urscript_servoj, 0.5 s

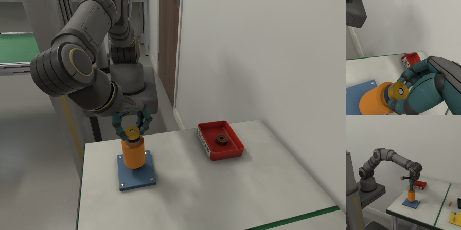R joints 91 39 -9 63 33 105 -132, 88 -427 138, 0 0 -100, 82 57 0, 27, tips 13 20 104, 18 60 105, 3 59 105. Torso joints 450. Camera 116 -794 467, 14 78 -61, 99 -14 4
servoj([1.5834, 0.6731, -0.1526, 1.0937, 0.5678, 1.8283, -2.3062])
rq_move(169)
set_thumb([0.013, 0.020, 0.104])
set_index([0.018, 0.060, 0.105])
set_middle([0.003, 0.059, 0.105])
set_torso([0.450])

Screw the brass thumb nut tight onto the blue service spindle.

servoj([1.4793, 0.2283, -0.2964, 1.7493, 0.7776, 1.0716, -1.5750])
rq_move(216)
set_thumb([0.015, 0.035, 0.100])
set_index([0.017, 0.049, 0.102])
set_middle([0.003, 0.054, 0.104])
